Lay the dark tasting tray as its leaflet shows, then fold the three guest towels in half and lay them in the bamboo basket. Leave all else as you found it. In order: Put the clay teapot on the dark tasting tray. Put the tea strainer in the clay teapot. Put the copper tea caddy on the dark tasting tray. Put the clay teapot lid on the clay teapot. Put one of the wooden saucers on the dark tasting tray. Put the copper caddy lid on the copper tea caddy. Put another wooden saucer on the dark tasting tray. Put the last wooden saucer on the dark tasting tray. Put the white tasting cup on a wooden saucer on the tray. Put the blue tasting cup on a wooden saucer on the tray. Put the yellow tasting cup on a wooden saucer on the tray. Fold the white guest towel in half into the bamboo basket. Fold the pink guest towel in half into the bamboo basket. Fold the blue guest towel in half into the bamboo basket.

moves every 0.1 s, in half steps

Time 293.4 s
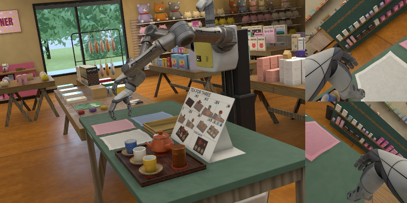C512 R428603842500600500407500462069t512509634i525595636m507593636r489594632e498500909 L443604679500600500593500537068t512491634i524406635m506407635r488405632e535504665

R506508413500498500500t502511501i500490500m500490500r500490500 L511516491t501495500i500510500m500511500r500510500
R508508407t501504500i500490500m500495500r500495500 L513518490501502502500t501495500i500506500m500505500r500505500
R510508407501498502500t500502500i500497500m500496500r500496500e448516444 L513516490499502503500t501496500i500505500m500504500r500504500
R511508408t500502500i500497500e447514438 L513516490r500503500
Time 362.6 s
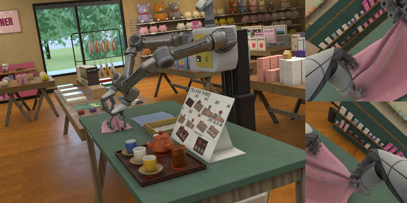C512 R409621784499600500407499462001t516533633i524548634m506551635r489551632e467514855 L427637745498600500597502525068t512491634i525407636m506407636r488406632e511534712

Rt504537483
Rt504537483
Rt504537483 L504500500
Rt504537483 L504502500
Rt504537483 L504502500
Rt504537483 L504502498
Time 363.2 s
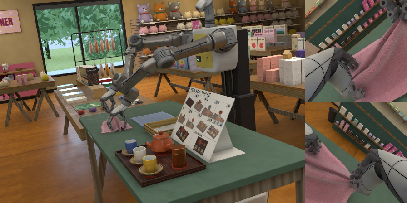C512 R409621784499600500407499462001t516533633i524548634m506551635r489551632e467514855 L427638745498600500597502525068t512491634i525407636m506407636r488406632e511535712

Rt504537483 L504502498
Rt504537483 L504502498
Rt504537483 L506502498
Rt504537483
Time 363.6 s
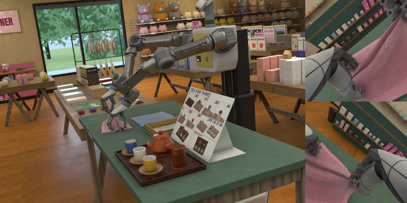C512 R409621784499600500407499462001t516533633i524548634m506551635r489551632e467514855 L427638745498600500597502525068t512491634i525407636m506407636r488406632e511536712

Rt504537483 Lm501499500
Rt504537483 L504500498i499500500
Rt504537483
Rt504537483
Rt504537483 Lt500501500i500499500m500498500r500499500
Rt504537483 Lt499505500i500495500m500494500r500495500
Rt504537483 L506500499t498510500i500491500m500489500r500492500
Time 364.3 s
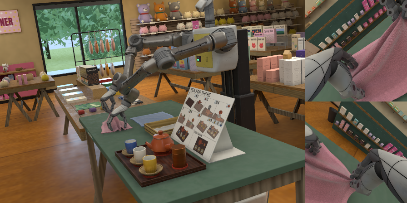C512 R409621784499600500407499462001t516533633i524548634m506551635r489551632e467515855 L427638745498600500597502526072t512492634i525404636m507405635r488403632e511536712

Rt504537483 L509502501t498515499i500486499m500485499r500490500
Rt504537483 Lt497518498i500484498m500482499r500489500
Rt504537483 L506500499t497520496i500483497m500481498r500490500
Rt504537483 L506500499t497521494m500482497r500489498
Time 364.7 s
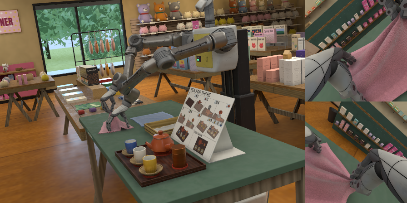C512 R409621784499600500407499462001t516533633i524548634m506551635r489551632e467515855 L428639745498600500597501525104t508512632i525383633m507383634r488390632e511536712

Rt504537483 L508500499t498518492i500494497m499483494r500489496
Rt504537483 L507500501m499488494
Rt504537483 L507500501t500498500i500500499m500501499
Rt504537483 Lt501491503m500509502
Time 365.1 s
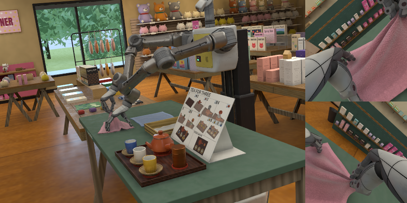C512 R409621784499600500407499462001t516533633i524548634m506551635r489551632e467515855 L428639745498600500597502525104t507523627i525381631m506373629r488381628e511535712

Rt504537483 L506500499m500510503
Rt504537483 L506502499t499496501i500506502m500507501r500502501
Rt504537483 L509502501t499482505i499516505m500510502r500505503
Rt504537483 L509502501t499466506i499524505m500514502r500506503
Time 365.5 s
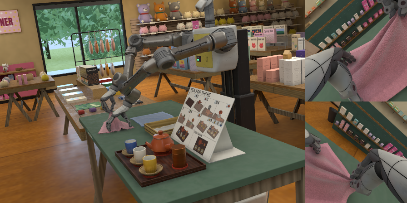C512 R409621784499600500407499462001t516533633i524548634m506551635r489551632e467514855 L429640745498600500597502525104t508514630i525387634m506383632r488384630e511535712

Rt504537483 Lt500467505i499522506m500514504r500507502
Rt504537483 L506504499t499477503i500516505m500511504r500508501
Rt504537483 L506506499t499489502i500509502r500509501
Rt504537483 Lt498499501i500505500m500502501r500508500
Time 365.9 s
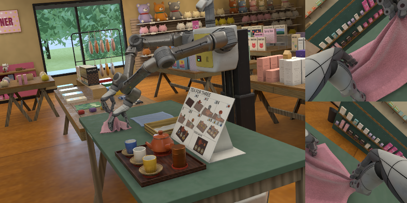C512 R409621784499600500407499462001t516533633i524548634m506551635r489551632e467515855 L429639745498600500597502526087t510499634i524398637m506394636r488394631e511535712

Rt504537483 L507506501t498504499i500502499m500501500
Rt504537483 Lt498506499i500500499m500499500
Rt504537483 L510506502t499503500i500505499m500505499r500504500
Rt504537483 Lt499503501r500507500
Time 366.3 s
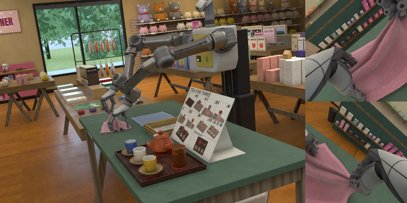C512 R409621784499600500407499462001t516533633i524548634m506551635r489551632e467515855 L430639745498600500597502526085t510499635i524400636m506395635r488399631e511534712

Rt504537483 Lt499504500i500504500m500505500
Rt504537483 Lt499506499r500504500
Rt504537483 L507506501
Rt504537483
Rt504537483 L509494501499498503500i500499500r500499500
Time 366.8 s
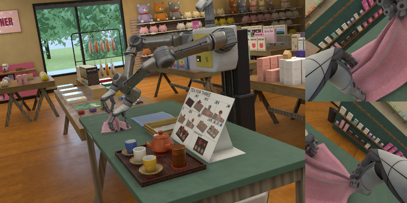C512 R409621784499600500407499462001t516533633i524548634m506551635r489551632e467515855 L430639745499600500597501525082t510498636i524401636m506398635r488405631e511534711

Rt504537483 L509480501t499506498i500496500m500499500r500494500
Rt504537483 L512466503t500503499i500494500m500497500r500491500
Rt504537483 L520454507499500498500t500500499r500492500
Rt504537483 L533462510500500496500
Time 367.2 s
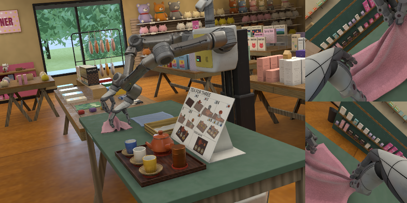C512 R409621784499600500407499462001t516533633i524548634m506551635r489551632e467514855 L432632746498600499596502526091t510503634i525396636m506396635r488396631e510527710

Rt504537483 L545478513501498493500
Rt504537483 L552490515502498490500
Rt504537483 L553494517502500490500
Rt504537483 L554498518502500490500
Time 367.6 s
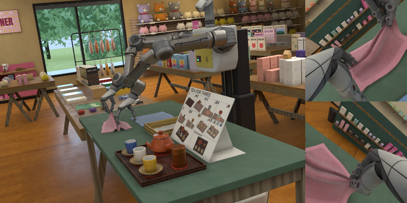C512 R409621784499600500407499462001t516533633i524548634m506551635r489551632e467514855 L441630749503600501596497527091t510503634i525395636m506395635r488395631e511522707

Rt504537483 L553502517502498490500
Rt504537483 L548514514503498492500
Rt504537483 L540528511502500495500
Rt504537483 L527532506500500496500
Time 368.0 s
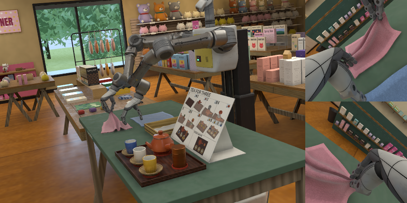C512 R409621784499600500407499462001t516533633i524548634m506551635r489551632e467514855 L451632753508600502596491528091t510503634i525395636m506395635r488395631e511522706

Rt504537483 L514526503
Rt504537483 L506512499
Rt504537483 L506504499
Rt504537483
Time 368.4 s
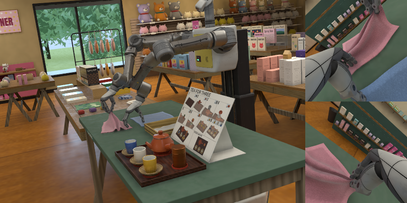C512 R409621784499600500407499462001t516533633i524548634m506551635r489551632e467515855 L453637753510599502596490528092t510503634i525395636m506395635r488395631e511524707

Rt504537483
Rt504537483
Rt504537483
Rt504537483
Rt504537483 L502500499
Rt504537483
Rt504537483
Rt504537483 Li500500499
Rt504537483
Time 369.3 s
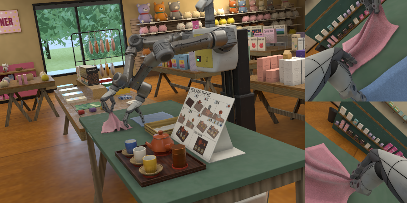C512 R409621784499600500407499462001t516533633i524548634m506551635r489551632e467515855 L453637753510600502596490528091t510503634i524395636m506395635r488395631e511525707

Rt504537483
Rt504537483
Rt504537483 L504502500
Rt504537483 Lm501500500
Rt504537483
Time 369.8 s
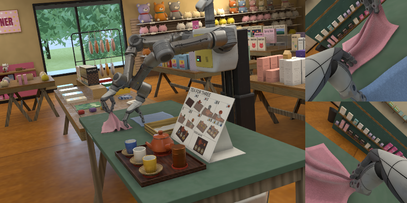C512 R409621784499600500407499462001t516533633i524548634m506551635r489551632e467515855 L453637753509600502596490528091t510503634i524395635m506395635r488395631e511525707

Rt504537483
Rt504537483
Rt504537483 Li500500501
Rt504537483 L504502500
Rt504537483
Rt504537483 Li501500500
Rt504537483
Rt504537483 Lm500500501
Rt504537483
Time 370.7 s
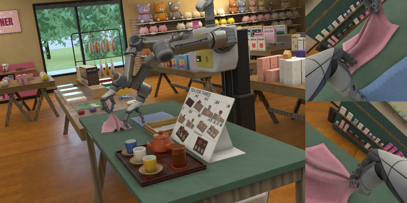C512 R409621784499600500407499462001t516533633i524548634m506551635r489551632e467515855 L453637753509600502596491528091t510503634i525395636m506395635r488395631e511525708

Rt504537483
Rt504537483
Rt504537483 L509502501
Rt504537483 L514502503i500499499
Rt504537483 L517502504
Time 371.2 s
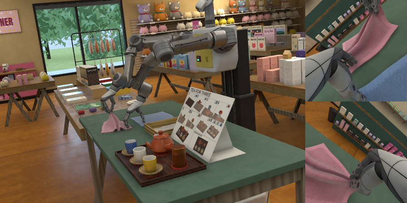C512 R409621784499600500407499462001t516533633i524548634m506551635r489551632e467515855 L454637754509600502596491528094t510503634i525394635m506392635r488395631e511524708

Rt504537483 L517500504
Rt504537483 L517500504i500501500m501505500
Rt504537483 L517502504m500507500
Rt504537483 L515502504
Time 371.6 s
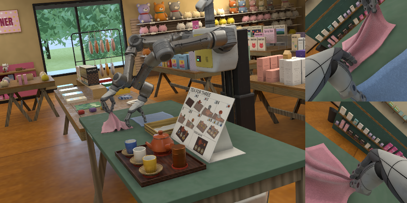C512 R409621784499600500407499462001t516533633i524548634m506551635r489551632e467515855 L457637754509600502596491528093t510503634i525394635m507392635r488395631e511524707

Rt504537483 L515500504i500501501m500507501
Rt504537483 L517500504m500507501
Rt504537483 L517500504i499502501
Rt504537483 L517502504m500506500
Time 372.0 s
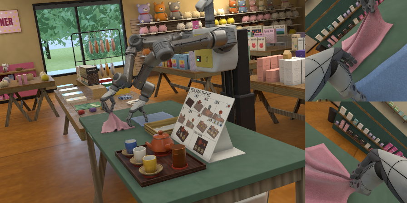C512 R409621784499600500407499462001t516533633i524548634m506551635r489551632e467515855 L459637755509600502596491528092t510503634i525394635m507395635r488395631e511523707

Rt504537483 L517502504
Rt504537483 L517500504i500503500
Rt504537483 L517500504
Rt504537483 L515502504m500503501
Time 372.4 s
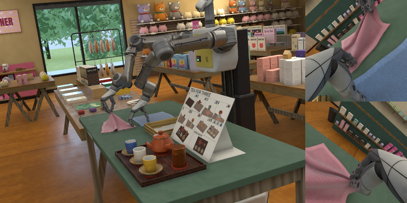C512 R409621784499600500407499462001t516533633i524548634m506551635r489551632e467515855 L461637756509600502596491528090t510503634i525395635m507397635r488395631e511523707

Rt504537483 L514502503
Rt504537483
Rt504537483 Lm500504500
Rt504537483
Rt504537483
Rt504537483 L504496500t500497500i500504500m500504500r500503500
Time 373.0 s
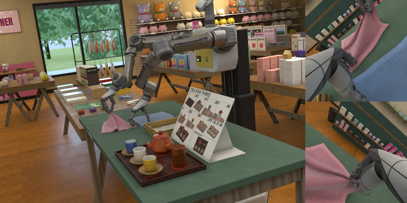C512 R409621784499600500407499462001t516533633i524548634m506551635r489551632e467515855 L462637756509600502596491528091t510503634i525395635m507395635r488395631e511523708

Rt504537483 L502484499502500499500t501494500i500507500m500506500r500507500
Rt504537483 L497472497501500502500t501491500i500510500m500508500r500510500
Rt504537483 L483464492500500504500t502490500i500510500m500509500r500511500
Rt504537483 L469466489500500504500t501495500i500506500m500510500r500505500
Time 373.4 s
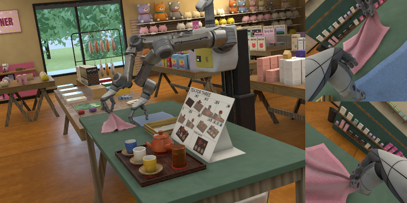C512 R409621784499600500407499462001t516533633i524548634m506551635r489551632e467515855 L461634756508600502596492528076t511496634i525404635m506402635r488403631e511519707

Rt504537483 L458478488500502504500t501495500i500505500m500505500r500505500
Rt504537483 L455490487t501496500m500504500r500503500
Rt504537483 L453494487500500504500t500492500i500505500
Rt504537483 L452494486498500505500t500499500i500501500m500501500
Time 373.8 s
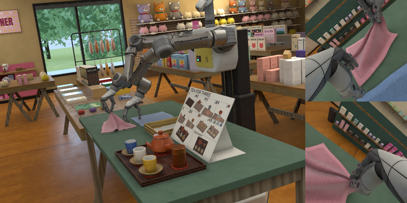C512 R409621784499600500407499462001t516533633i524548634m506551635r489551632e467515855 L450630753505600502596495527061t512488634i525411635m506410635r489410631e511519707

Rt504537483 L452494486498502505500t500499500m500501500
Rt504537483 L454496485500500504500t500501500
Rt504537483 L454496485501500506500
Rt504537483 L454498483
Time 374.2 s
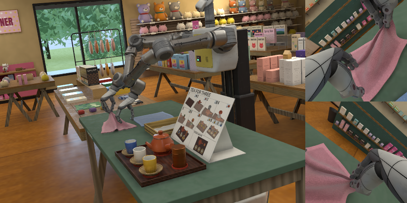C512 R409621784499600500407499462001t516533633i524548634m506551635r489551632e467514855 L439629750502600501596498527060t512487634i525411635m506411635r489410631e510523708

Rt504537483 L452500486500502504500
Rt504537483 L458510488498502505500
Rt504537483 L468526492500500504500
Rt504537483 L481534495
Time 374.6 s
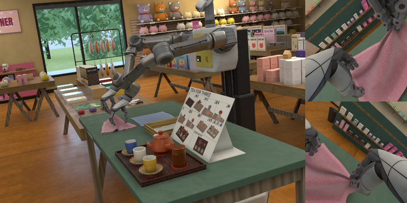C512 R409621784499600500407499462001t516533633i524548634m506551635r489551632e467515855 L429632748501600500597499526060t512487634i525411635m506411635r489410631e510530711

Rt504537483 L491530495
Rt504537483 L499518498
Rt504537483 L502508499499500503500
Rt504537483
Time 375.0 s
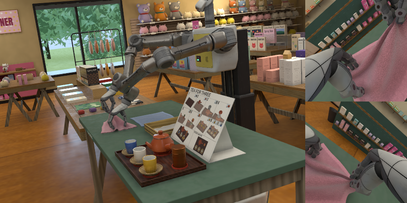C512 R409621784499600500407499462001t516533633i524548634m506551635r489551632e467514855 L428637748500600500597500526060t512487634i525411635m506411635r489410631e511535713

Rt504537483
Rt504537483
Rt504537483
Rt504537483
Rt504537483 L504496500
Rt504537483
Rt504537483
Rt504537483 L504496498
Rt504537483
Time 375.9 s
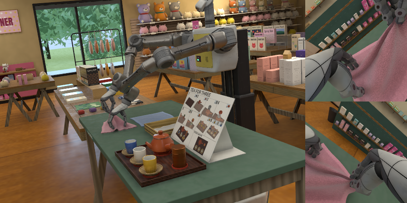C512 R409621784499600500407499462001t516533633i524548634m506551635r489551632e467514855 L428637748499600500597501526060t512487634i525411635m506411635r489410631e511535714

Rt504537483
Rt504537483 L504500500
Rt504537483
Rt504537483 L504502500
Rt504537483 L504502498
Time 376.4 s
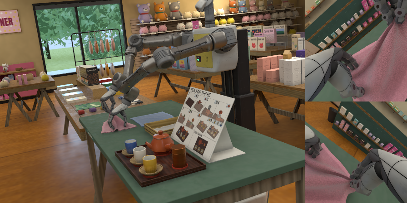C512 R409621784499600500407499462001t516533633i524548634m506551635r489551632e467514855 L428637748499600500597501526060t512487634i525411635m506411635r489410631e511535714

Rt504537483
Rt504537483 L504500498
Rt504537483 L504502500
Rt504537483 L504502500
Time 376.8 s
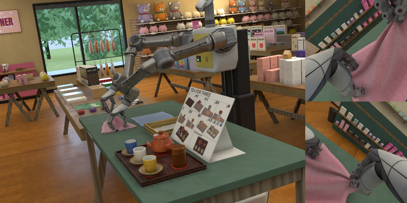C512 R409621784499600500407499462001t516533633i524548634m506551635r489551632e467514855 L427638748499600500597501526059t512487634i525411635m506411635r489410631e511536714

Rt504537483 L504502500
Rt504537483 L504504500
Rt504537483
Rt504537483
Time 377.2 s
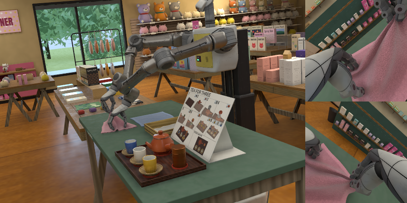C512 R409621784499600500407499462001t516533633i524548634m506551635r489551632e467515855 L427639748499600500597501526060t512487634i525411635m506411635r489410631e511536714

Rt504537483
Rt504537483
Rt504537483
Rt504537483 Li501499501
Rt504537483 Lt500499500i501501500m500501500r500501500
Rt504537483 Lt501495500i500504500m500504500r500505500
Rt504537483 Li500505500m500505500
Rt504537483 Lr500505500
Rt504537483 L506504499t501495500i500505500m500505500r500505500
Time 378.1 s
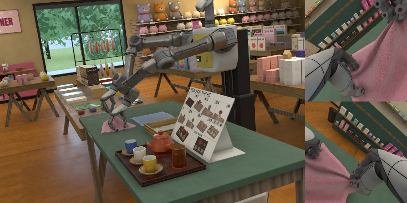C512 R409621784499600500407499462001t516533633i524548634m506551635r489551632e467515855 L427639748499600500597501526056t513485634i525413636m506414635r489415631e511536714

Rt504537483 Li500505500m500505500r500505500
Rt504537483 L506502499t501495500r500505500
Rt504537483 Li500505500m500505500r500505500
Rt504537483 Lt501495500i500505500m500505500r500505500
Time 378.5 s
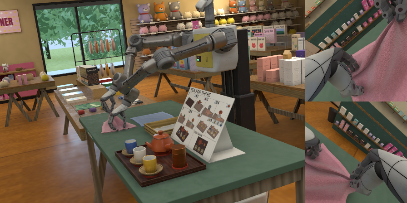C512 R409621784499600500407499462001t516533633i524548634m506551635r489551632e467515855 L427639747499600500597501526051t513484634i525415636m506417635r489421631e511536714

Rt504537483 L507504501t501495500i500506500m500505500r500505500
Rt504537483 Lm500506500r500505500
Rt504537483 Lt501495500i500506499r500505500
Rt504537483 Lt501495500i500507499m500506499r500505500
